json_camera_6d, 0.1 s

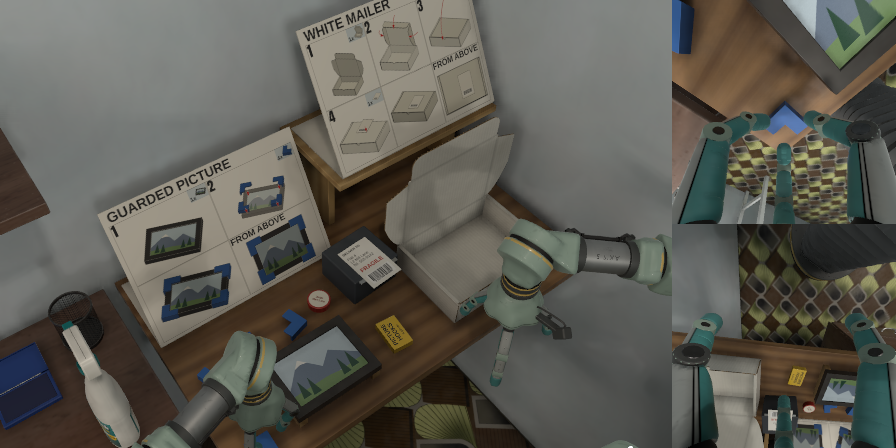R 285 195 1183, 1 67 75, -97 17 -15, 142, tips 0 -82 147, 71 41 147, -71 41 147. L -130 362 1207, 0 67 75, 95 -24 21, 42, tips 0 34 146, 23 -13 146, -23 -13 146. Base. Camera 2056, 0 -67 -75
{"right": {"position": [0.285, 0.195, 1.183], "rotation": [0.225, 0.725, -0.651, -0.974, 0.172, -0.146], "gripper": 0.142, "thumb": [0.000, -0.082, 0.147], "index": [0.071, 0.041, 0.147], "middle": [-0.071, 0.041, 0.147]}, "left": {"position": [-0.130, 0.362, 1.207], "rotation": [-0.313, -0.707, 0.634, 0.950, -0.236, 0.206], "gripper": 0.042, "thumb": [0.000, 0.034, 0.146], "index": [0.023, -0.013, 0.146], "middle": [-0.023, -0.013, 0.146]}, "base": [0.000, 0.000, 0.000]}

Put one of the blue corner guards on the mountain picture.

{"right": {"position": [0.285, 0.195, 1.183], "rotation": [0.225, 0.726, -0.650, -0.974, 0.171, -0.147], "gripper": 0.142, "thumb": [0.000, -0.082, 0.147], "index": [0.071, 0.041, 0.147], "middle": [-0.071, 0.041, 0.147]}, "left": {"position": [-0.130, 0.362, 1.206], "rotation": [-0.313, -0.707, 0.634, 0.950, -0.236, 0.206], "gripper": 0.030, "thumb": [0.000, 0.025, 0.144], "index": [0.015, -0.009, 0.143], "middle": [-0.015, -0.008, 0.143]}, "base": [0.000, 0.000, 0.000]}
